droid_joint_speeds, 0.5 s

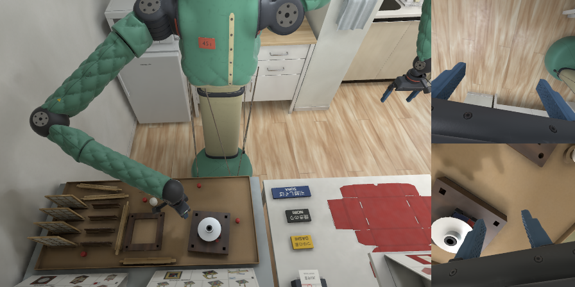R joints 66 45 -101 109 64 -70 -64, 637 -168 134, 0 1 -100, -71 -70 -1, 56. L joints 26 127 -91 114 115 -28 -29, 149 847 317, 0 0 -100, 0 -100 0, 110. Torso joints 944. Base. Camera 983 24 1146, -57 -4 -82, -2 100 -3

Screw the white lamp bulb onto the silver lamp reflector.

[0.10, 0.44, -0.26, 0.22, -0.06, 0.23, -1.45, 0.49, 0.00, -0.01, 0.00, -0.01, 0.00, -0.01, 0.00, 0.00, 0.000, 0.000, 0.000, 0.000]
